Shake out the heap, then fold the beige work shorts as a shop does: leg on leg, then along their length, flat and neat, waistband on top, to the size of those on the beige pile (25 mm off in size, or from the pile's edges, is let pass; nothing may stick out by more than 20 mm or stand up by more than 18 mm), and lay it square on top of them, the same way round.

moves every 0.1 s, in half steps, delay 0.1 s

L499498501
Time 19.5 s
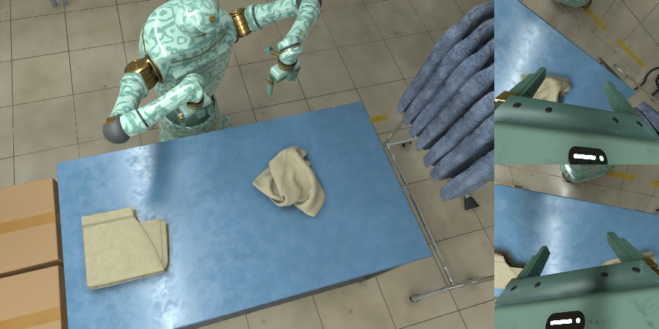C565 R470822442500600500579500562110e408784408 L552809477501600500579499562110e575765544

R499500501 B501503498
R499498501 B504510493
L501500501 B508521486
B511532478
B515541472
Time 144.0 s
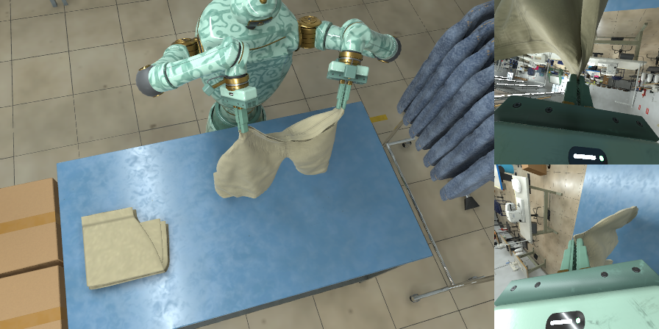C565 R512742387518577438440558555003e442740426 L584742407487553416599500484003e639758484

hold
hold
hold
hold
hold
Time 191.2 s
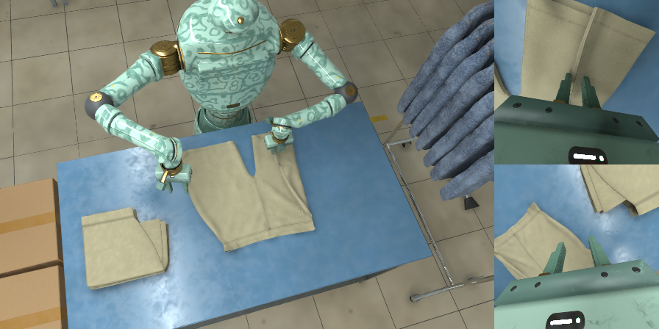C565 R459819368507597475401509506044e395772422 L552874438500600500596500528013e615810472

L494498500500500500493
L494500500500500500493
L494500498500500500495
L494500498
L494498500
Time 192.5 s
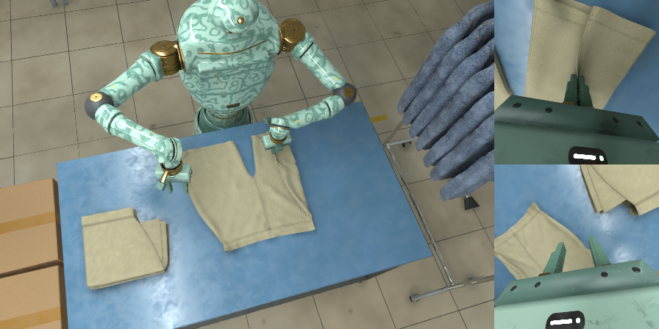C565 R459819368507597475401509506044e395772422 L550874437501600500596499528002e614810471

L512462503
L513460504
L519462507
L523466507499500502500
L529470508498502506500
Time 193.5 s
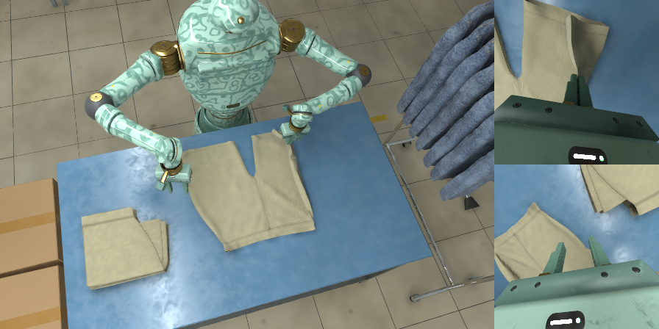C565 R459819368507597475401509506044e395772422 L565858442489599496596511527002e627800486

L556498516495500517500
L554506516494500519500
L552516515494500519500
L548520514495500517500
L544524513495500517500
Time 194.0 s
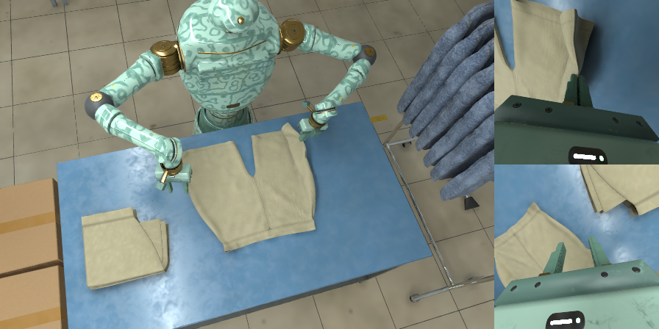C565 R459819368507597475401509506044e395772422 L579859446473596492592528527002e634797508

L542526512495500517500
L538528511496500515500
L535528510495500511500
L528528510495500509500
L524528509497500510500
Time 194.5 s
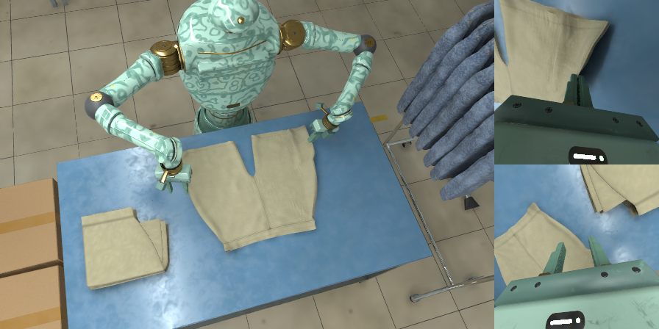C565 R459819368507597475401509506044e395772422 L590867448460591488588541525002e635795519

L521526508498500508500
L517524505498500506500
L510514503
hold
L499500502500500500500
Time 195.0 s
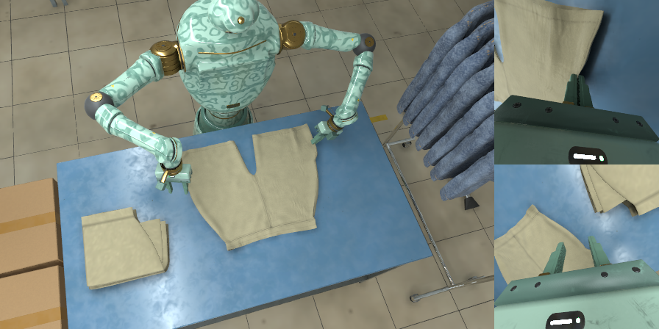C565 R459819368507597475401509506044e395772422 L594872450455588487585547524002e635796522

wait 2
L499498502500500500510
L499498502500500500507
hold
L502498501
hold
L500498500
L498498499500500500510
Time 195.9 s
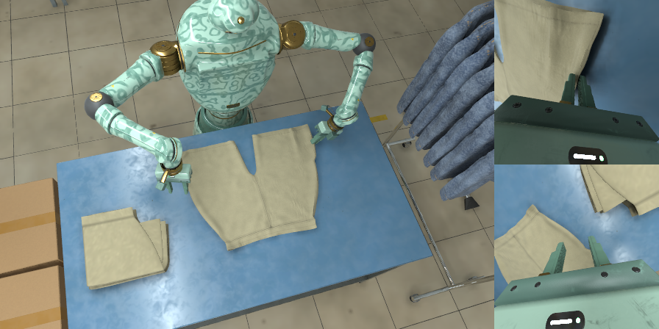C565 R459819368507597475401509506044e395772422 L594872450455588487585547525008e635796522

hold
L499498502
hold
L502498501
L506492502
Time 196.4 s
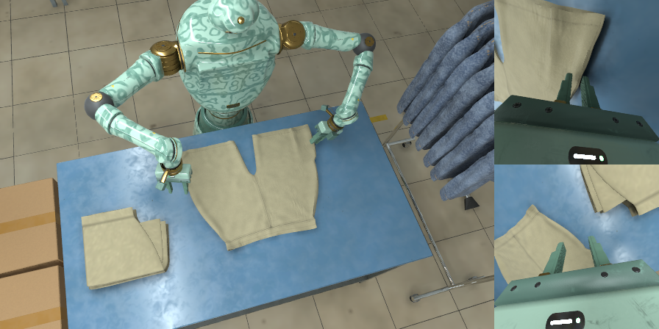C565 R459819368507597475401509506044e395772422 L594872450455588487585547525018e635795522

L512486503500500500504
L515482506
L513480506500500500503
L505470504502500492500
L495460503504500485500
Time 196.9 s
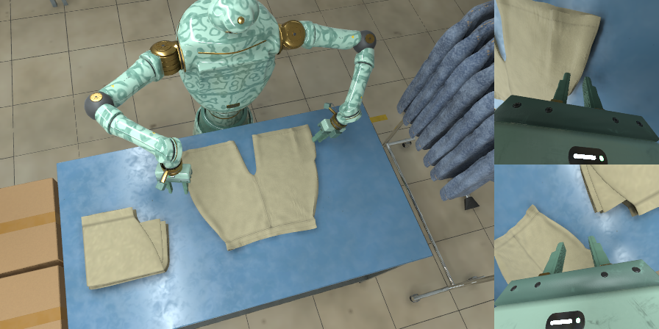C565 R459819368507597475401509506044e395772422 L597869451455588487585547525025e635793524

L487454502506500479500
L480452503507500475506
L474456503506500479500
L466460503505500483503
L456462500504500485500
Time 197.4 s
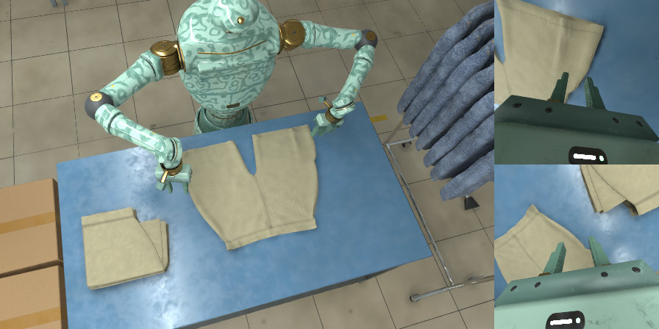C565 R459819368507597475401509506044e395772422 L593857451472596491592529527031e635791522

L446462499506500485500
L438466499506500485500
L434470498504500485505
L428474498504500485500
L424478497506500487503
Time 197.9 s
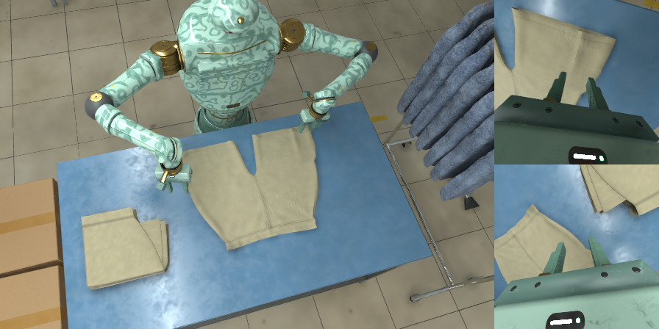C565 R459819368507597475401509506044e395772422 L579848451486599495595515527039e634794508

L424482495506500487500
L428488496503500488503
L432492497503500490500
L442496498502500492500
L465498498
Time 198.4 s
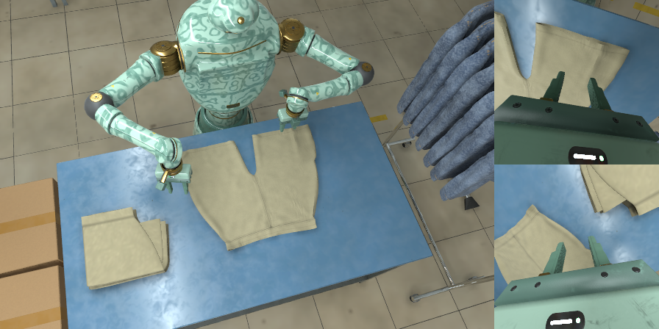C565 R459819368507597475401509506044e395772422 L560844449498600499596502527045e626793481

hold
L499500502500500500500
L501500502
hold
B500499500
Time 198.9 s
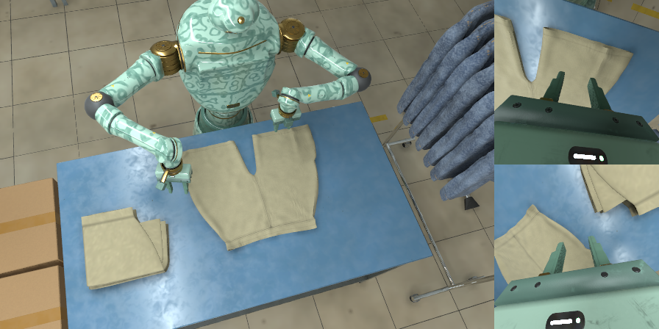C565 R459819368507597475401509506044e395772422 L556844449501600500596500527045e623792476

B500493500
B500481500
B500468500
B499458500
B499454500
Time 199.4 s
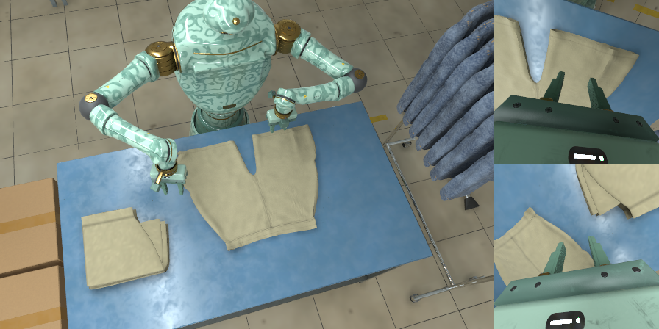C565 R453818366507597475401509506044e388772420 L549844447500600500596500527045e616792474

B499454501
B499459501
B499469500
B500482500
hold
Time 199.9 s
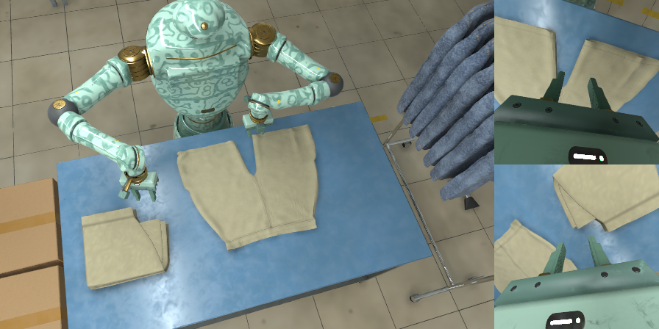C565 R431819360508597475401509506044e367772415 L527844442501600500596499528045e595792468

hold
hold
hold
hold
hold
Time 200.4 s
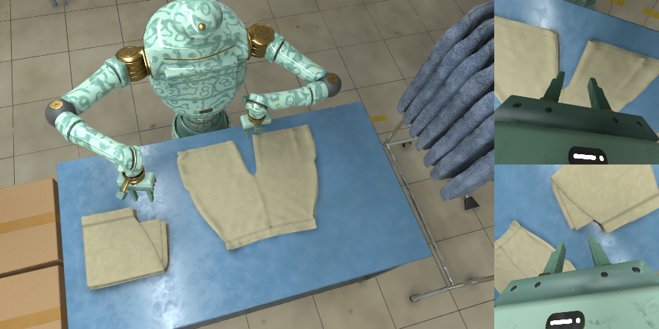C565 R430819360507597475401509505044e366772414 L526844441500600500596500528045e593792468

hold
hold
hold
R514504496498498499500 L484500497
R530510490496496501500 L471500494
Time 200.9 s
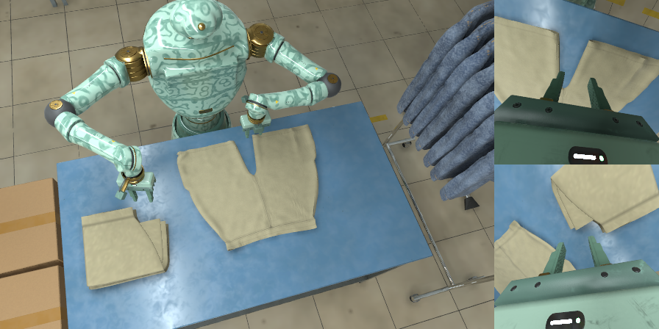C565 R430819360507597475401509506044e366772414 L526844441500600500596500528045e593792468

R542514485494496500500 L460500488499500502500
R544516484494494500500 L454500487
R551518484494494500500 L448502487499500502500
R553522482494494500500 L445504488499500502497
R558524479491492502500 L442504485e457510456
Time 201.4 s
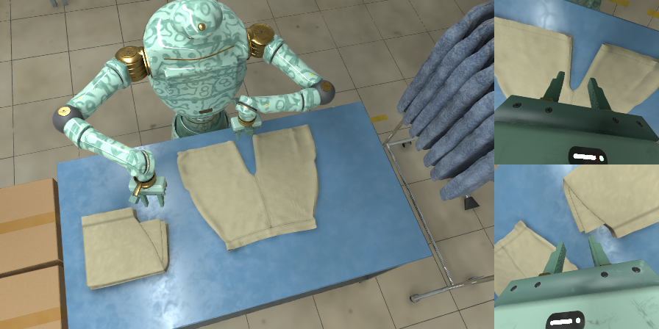C565 R441823356508595471400509501044e373773409 L516844438500600499596500528045e585792458

R561526478489492501497 L438506484499500504500e452514459
R562528479489492501500 L436508483e447514460
R564530479490492499500 L436510485499500504500e447514462
R566532480490490499500 L432510484e442514462
R568534480490490499500 L432512482499500504497
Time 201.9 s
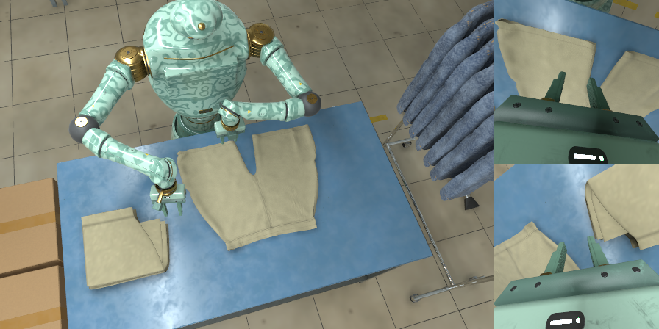C565 R457830350509593464400507493041e386777403 L499847434498600499596502528042e572795446

R566534480489490501500 L432512482499500504497
R566536480489490501500 L432514484
R568536480489492501500 L432514484e438516476
R566538482490492499500 L432514482499500504500e440522483
R563538483490492499500 L436516483e441522487
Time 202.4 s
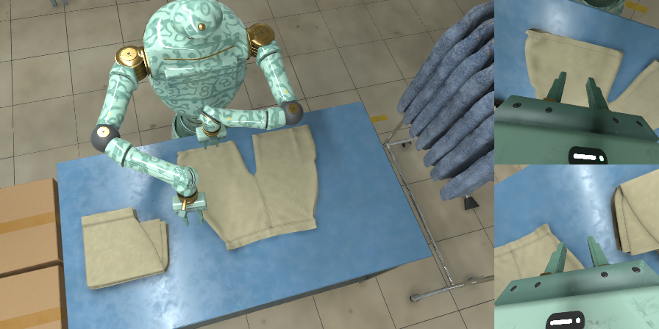C565 R475840345512590458401506484041e402783399 L481850429496600499596504528039e555798438

R563538483488492497497 L438518484e441520489
R561538484489494495500 L439520486e440520491
R556538485489494495500 L441522487
R551538488491494495500 L447524489
R549536489491494495500 L451524488499500502497
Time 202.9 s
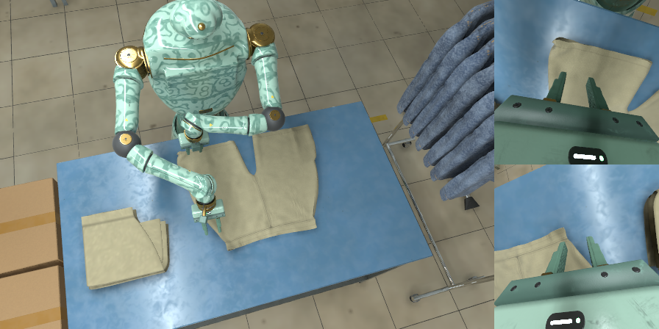C565 R491851340517585451403506478038e417791399 L465856425495600499596505528039e539803435

R546534491493496496500 L455524489
R543530490493496496497 L459522490
R536528492493496496500 L463520491
R529522494 L469518493
R516514496497498497500 L482510497
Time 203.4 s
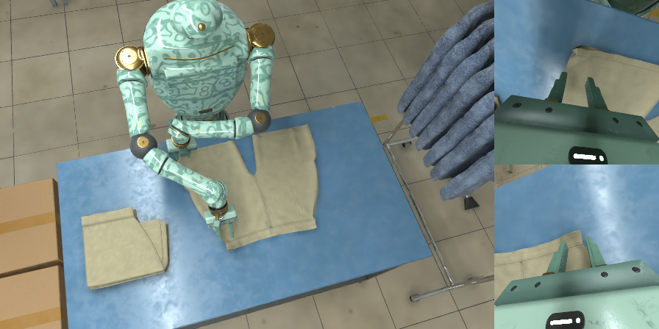C565 R503860338522582447404508473035e429799402 L453862422495600499596505528036e527807436

hold
R500498500498500499500
hold
hold
hold
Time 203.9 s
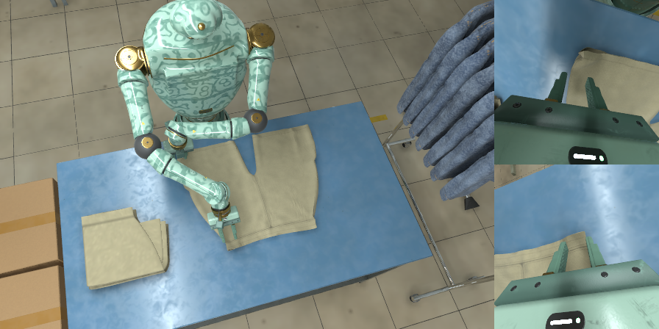C565 R505862337523581445404509473035e431801403 L451863421494600499596506528036e525808436

hold
L499500502
R499500502
hold
L499498502
hold
Re502490499
Re506480495
Re507472496
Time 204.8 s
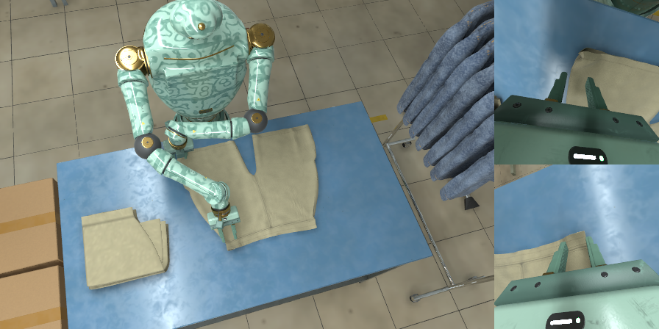C565 R505862337523581445404509473035e431800402 L451863421494600499596506528036e525808436

Re507472496
R498500499e509476498 L499502502
R498512499e510490501 L498512501
R500520500e512504503 L498522499
R500530500 L500530500
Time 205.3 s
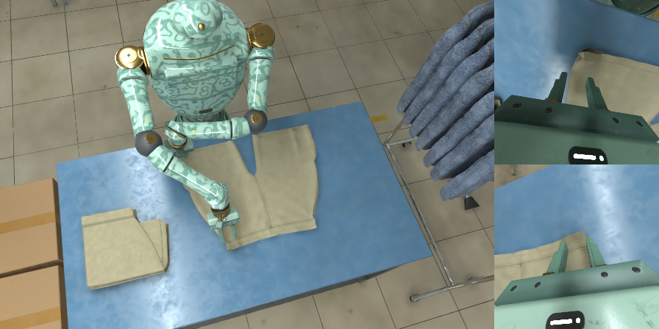C565 R505863337523580445404509473035e433794402 L451864421494600498596506528036e525808436

R499532498 L500532500e495526509
R501534498 L498534501e495528511
R501532498 L498532501e493522510
R500528500 L500526500e496516507
R500520500500500500495 L499518502500500500494e496512505
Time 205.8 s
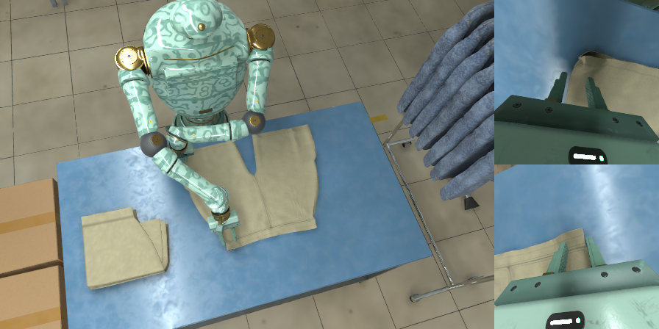C565 R505871336523580445404509473035e436800404 L450873421495600499596506527036e524815439

R500510500 L498510499
R498502499500500500490 L498504499500500500490
R496502501500500500490 L498500499
R496502501500500500497 L498500499500500500490
R496502499 L496498501498500499490
